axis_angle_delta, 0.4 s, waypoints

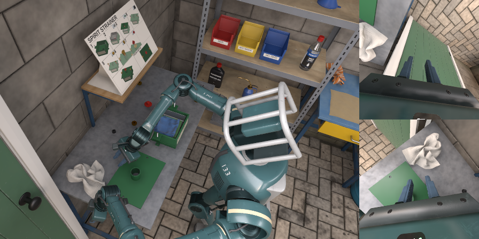R 568 -46 159, 49 17 -85, 71 -65 28, 32. L 594 207 129, 39 12 -91, -19 98 4, 32. Base. Camera 278 545 1228, 4 -64 -76, -98 -16 9

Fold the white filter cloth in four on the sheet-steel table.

right position: 12.7 -4.9 -8.7; rotation: 0.67 0.12 -0.73 24.6
left position: 5.4 -12.1 -6.6; rotation: -0.32 -0.04 0.95 9.4
base: 0.0 0.0 0.0
